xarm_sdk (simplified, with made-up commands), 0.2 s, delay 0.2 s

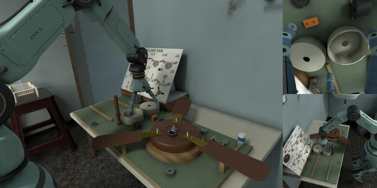R 522 3 837, -1 0 -100, -55 83 1, 142, tips 0 -82 146, 71 41 146, -72 42 146. Base. Camera -80 -509 1198, 72 60 -35, 62 -78 -8
arm.set_servo_cartesian([522.5, 2.9, 837.1, 179.5, -0.4, -146.5])
arm.set_gripper_position(850)
arm.move_thumb(0.0, -82.4, 146.5)
arm.move_index(71.4, 41.5, 146.1)
arm.move_middle(-71.5, 41.6, 146.2)
base.move(0.0, 0.0, 0.0)

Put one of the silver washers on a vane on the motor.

arm.set_servo_cartesian([537.3, -14.1, 843.1, 179.8, -0.6, -153.9])
arm.set_gripper_position(724)
arm.move_thumb(0.0, -68.6, 146.8)
arm.move_index(57.2, 33.2, 146.6)
arm.move_middle(-57.7, 33.2, 146.7)
